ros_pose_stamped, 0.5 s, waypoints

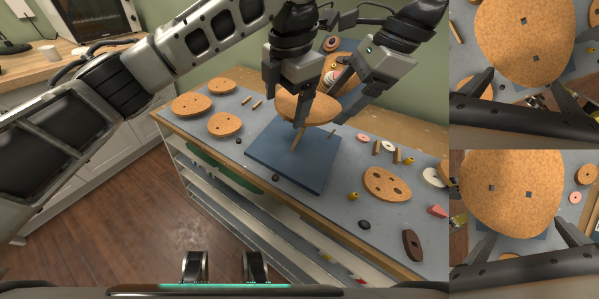R 426 -262 155, 7 18 -98, 96 -29 1, 106. L 413 -134 155, 8 -22 -97, -95 -32 -1, 104. Base. Head 0 50. Camera 117 0 355, 64 0 -77, 0 -100 0
right_pose: {position: {x: 0.4258, y: -0.2617, z: 0.1549}, orientation: {x: -0.798, y: -0.595, z: -0.082, w: 0.053}}
right_gripper: {position: 0.1058}
left_pose: {position: {x: 0.4126, y: -0.1344, z: 0.1549}, orientation: {x: 0.806, y: -0.580, z: 0.098, w: 0.066}}
left_gripper: {position: 0.1043}
base: {forward: 0.0000, left: 0.0000, turn_left: 0.000}
head: {pan: 0.001, tilt: 0.872}

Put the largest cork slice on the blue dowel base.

right_pose: {position: {x: 0.3978, y: -0.2681, z: 0.1449}, orientation: {x: -0.792, y: -0.601, z: -0.085, w: 0.063}}
right_gripper: {position: 0.1028}
left_pose: {position: {x: 0.3846, y: -0.1494, z: 0.1459}, orientation: {x: 0.805, y: -0.584, z: 0.087, w: 0.062}}
left_gripper: {position: 0.1028}
